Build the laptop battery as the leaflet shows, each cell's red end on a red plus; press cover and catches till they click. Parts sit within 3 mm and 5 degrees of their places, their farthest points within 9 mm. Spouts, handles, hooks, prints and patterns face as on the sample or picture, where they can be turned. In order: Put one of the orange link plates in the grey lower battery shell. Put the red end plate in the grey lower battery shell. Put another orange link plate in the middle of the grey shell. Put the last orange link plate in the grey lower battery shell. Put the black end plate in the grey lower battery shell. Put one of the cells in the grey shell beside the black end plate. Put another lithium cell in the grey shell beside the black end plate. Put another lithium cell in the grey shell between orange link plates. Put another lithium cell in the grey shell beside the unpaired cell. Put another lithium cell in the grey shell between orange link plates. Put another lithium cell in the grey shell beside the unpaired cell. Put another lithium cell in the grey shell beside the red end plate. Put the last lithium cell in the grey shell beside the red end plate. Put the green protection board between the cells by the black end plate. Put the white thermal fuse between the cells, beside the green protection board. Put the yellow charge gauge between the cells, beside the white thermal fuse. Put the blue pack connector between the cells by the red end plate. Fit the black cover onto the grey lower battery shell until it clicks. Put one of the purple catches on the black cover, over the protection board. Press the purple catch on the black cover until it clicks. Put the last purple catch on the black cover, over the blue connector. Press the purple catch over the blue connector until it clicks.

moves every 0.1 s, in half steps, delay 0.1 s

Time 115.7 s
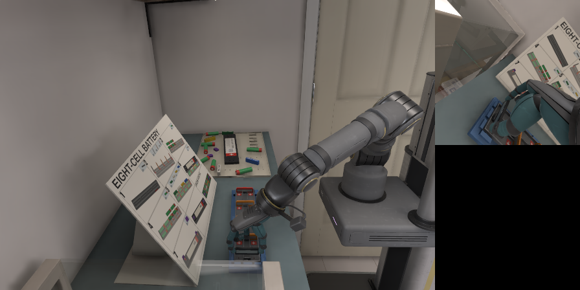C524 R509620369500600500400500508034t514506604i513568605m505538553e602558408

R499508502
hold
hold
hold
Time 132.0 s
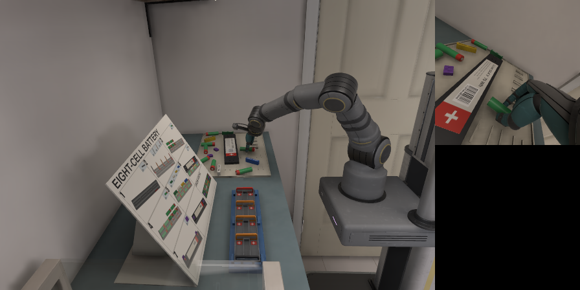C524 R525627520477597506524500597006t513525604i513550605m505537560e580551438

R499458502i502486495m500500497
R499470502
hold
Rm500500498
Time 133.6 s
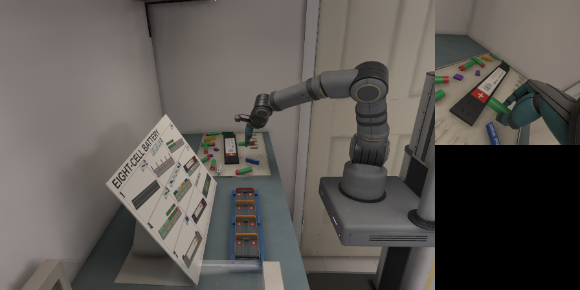C524 R522612499476597501504500600006t513526604i513551606m506538553e596544432

R483498377500450500500
R483500377498450499500
R482500378498450499500
R480500377498452499500
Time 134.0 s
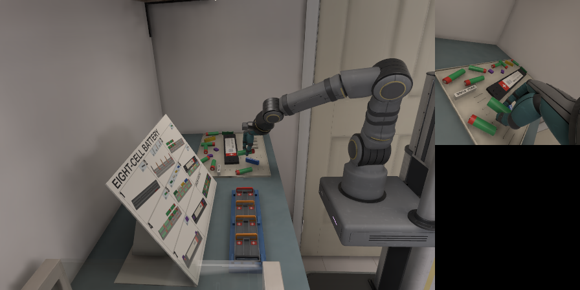C524 R519612478477597494476500597006t513526604i513551606m506538553e608542429

R480500377498452499500
R482500378500452500500
R482498378500450500500
R482498378500450500500
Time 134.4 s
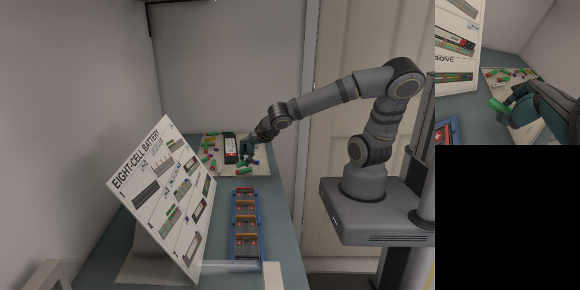C524 R517612460479597489453500588006t513526604i513551606m506538553e614542429

R480498377497450500500
R480500377497450500500
R480500377498452499500
R479500379500452500500
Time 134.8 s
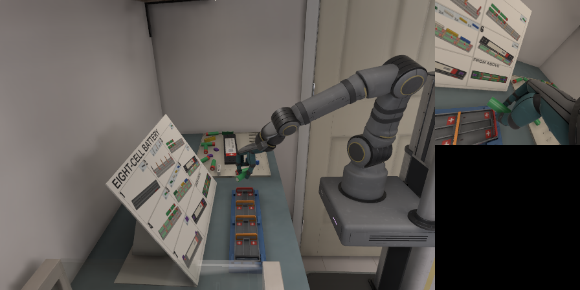C524 R514612437484597483428500569006t513526604i513551606m506538553e616541431

R481498380500452500500
R481498380497450500500
R480498377497450500500
R480498377497450500500
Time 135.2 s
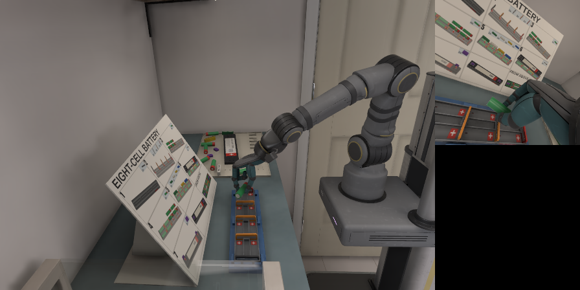C524 R511612416489597479412500547006t513526604i513551606m506538553e613540433

R480498377500450500500
R481500380500454500500
R481502383500460500500
R484506392498470499500
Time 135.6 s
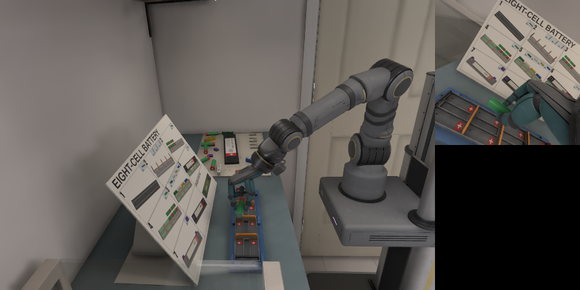C524 R508612396495597478402500521006t513526604i513551606m506538553e607542430

R486512406497480500500
R489518429497488500500e485530451
R492526454
R495528476
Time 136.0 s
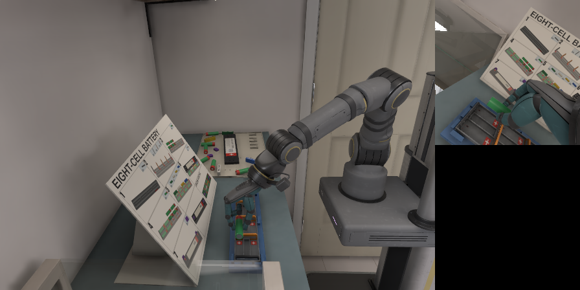C524 R506614380498597477400500510006t513526604i513551606m506538553e603547422

R497528490
R498524499
R499520502
R500516503
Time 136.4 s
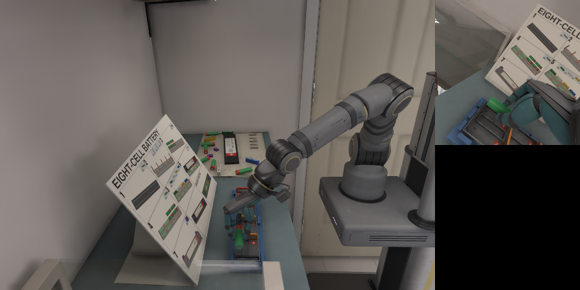C524 R505618378498597476400500509006t513526604i513551606m506538553e602549419

hold
hold
hold
hold
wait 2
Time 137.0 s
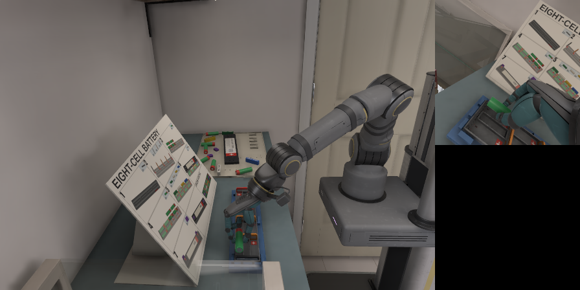C524 R505620378498597476400500509006t513526604i513551606m506538553e601550418

hold
hold
Rt502514496i502487495
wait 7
R499500504
R499502504503498500500
R499506504
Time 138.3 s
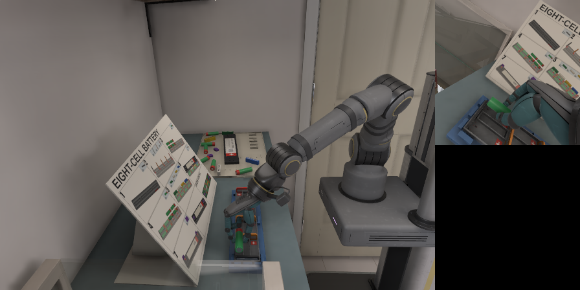C524 R505620378498597476400500509006t513526604i513551605m506538553e601550418

R500510503
R499512502
R499514502
R499514502
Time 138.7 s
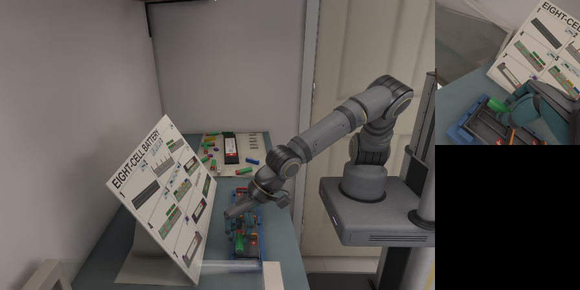C524 R505622379498597478400500508006t513526604i513551605m506538553e601550418

R500514503
R500510503
hold
hold
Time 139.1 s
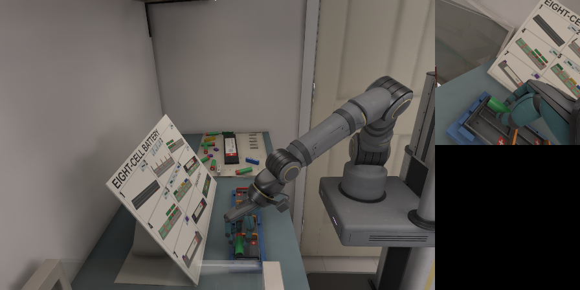C524 R505624379498597478400500508006t513526604i513551605m506538553e601551417

hold
R499500502t502510497i502490497
R499502502t501504499i501497499
Rt500499500i500501500
Ri499501500
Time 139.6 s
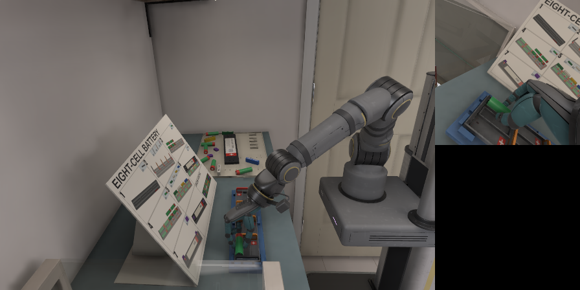C524 R505625379498597478400500508007t513525604i513551606m506538553e600551417

Rt499498500i499502500
Rt500498500i500502500
Rt500494500i500507500m500500501
Rt500496500i500508500m500501503
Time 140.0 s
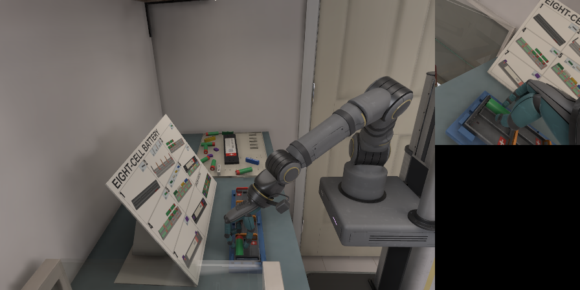C524 R505625378498597478400500508010t513523605i513553606m506538553e600551417

Rt500498500m500500504
Ri500502500m500500505
Rm500500505
Rm500499504
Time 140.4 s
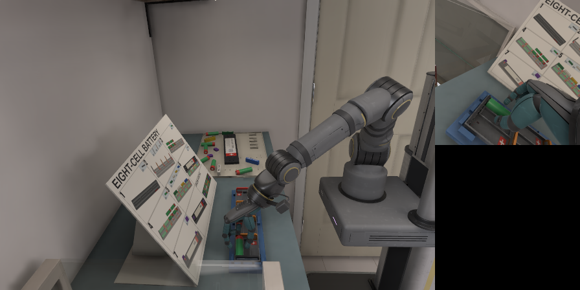C524 R505625378498597478400500508017t513519605i513560606m506538558e600551417

R500494503m500500502
R500480503m500500501e500482503
R500462503m500500501e500464503
R499448502e502450501
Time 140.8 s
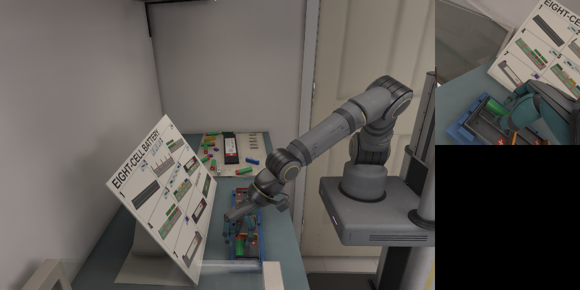C524 R505623379498597478400500508016t513520605i513560606m506538560e601550417

R499442502e500446500
R499446502m500500501e500446500
R500458503e498452499
Rm500499501e498470499
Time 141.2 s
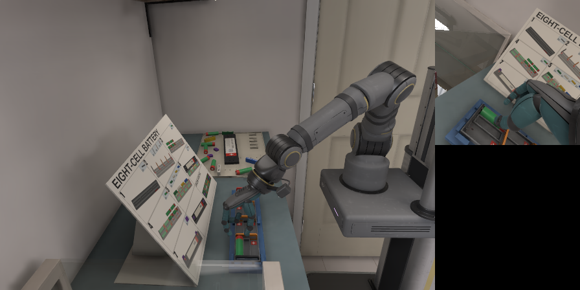C524 R505614378498597477400500508016t513520605i513560606m506537561e601542417

hold
R499498502
hold
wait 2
R501498521
